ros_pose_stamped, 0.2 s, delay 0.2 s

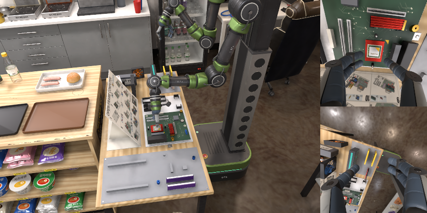R 392 -316 294, 0 0 -100, -91 -41 0, 65, tips 0 -42 145, 12 40 146, -12 40 146. L 528 310 77, 2 0 -100, -2 100 0, 47, tips 0 32 145, 12 -31 147, -12 -31 147. Base. Camera 577 1327 1068, -6 -75 -65, -99 11 -4
right_pose: {position: {x: 0.3916, y: -0.3161, z: 0.2943}, orientation: {x: 0.839, y: -0.544, z: 0.000, w: 0.000}}
right_gripper: {position: 0.0652}
right_thumb: {thumb_x: 0.0000, thumb_y: -0.0419, thumb_z: 0.1454}
right_index: {index_x: 0.0115, index_y: 0.0404, index_z: 0.1465}
right_middle: {middle_x: -0.0115, middle_y: 0.0404, middle_z: 0.1465}
left_pose: {position: {x: 0.5278, y: 0.3097, z: 0.0772}, orientation: {x: -0.009, y: 1.000, z: 0.001, w: 0.010}}
left_gripper: {position: 0.0468}
left_thumb: {thumb_x: 0.0000, thumb_y: 0.0325, thumb_z: 0.1452}
left_index: {index_x: 0.0115, index_y: -0.0314, index_z: 0.1466}
left_middle: {middle_x: -0.0115, middle_y: -0.0314, middle_z: 0.1466}
base: {forward: 0.0000, left: 0.0000, turn_left: 0.000}

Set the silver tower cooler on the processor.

right_pose: {position: {x: 0.3885, y: -0.3174, z: 0.2950}, orientation: {x: 0.839, y: -0.544, z: 0.001, w: -0.002}}
right_gripper: {position: 0.0654}
right_thumb: {thumb_x: 0.0000, thumb_y: -0.0424, thumb_z: 0.1451}
right_index: {index_x: 0.0115, index_y: 0.0407, index_z: 0.1465}
right_middle: {middle_x: -0.0115, middle_y: 0.0407, middle_z: 0.1465}
left_pose: {position: {x: 0.5254, y: 0.3087, z: 0.0790}, orientation: {x: -0.009, y: 1.000, z: 0.002, w: 0.012}}
left_gripper: {position: 0.0471}
left_thumb: {thumb_x: 0.0000, thumb_y: 0.0329, thumb_z: 0.1454}
left_index: {index_x: 0.0115, index_y: -0.0320, index_z: 0.1466}
left_middle: {middle_x: -0.0115, middle_y: -0.0316, middle_z: 0.1465}
base: {forward: 0.0405, left: 0.0144, turn_left: 0.000}
